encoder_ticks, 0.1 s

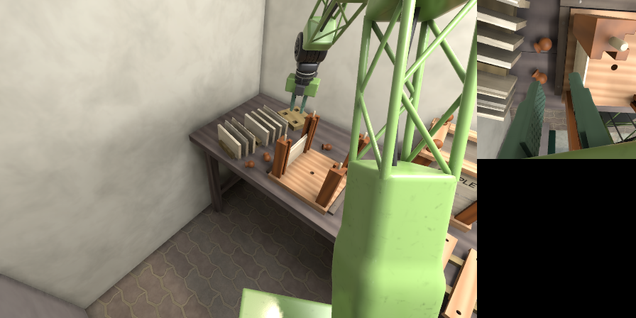R joints -8 30 104 0 46 23, 799 107 232, 0 0 -100, -26 -97 -1, 28. Torso joints 560. Base. Camera 20 209 723, 69 12 -71, 17 -99 0
1955,2384,3233,2051,2572,2311,28,560,0,0,2048

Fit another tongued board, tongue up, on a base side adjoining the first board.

1946,2408,3185,2052,2596,2218,28,560,0,0,2048
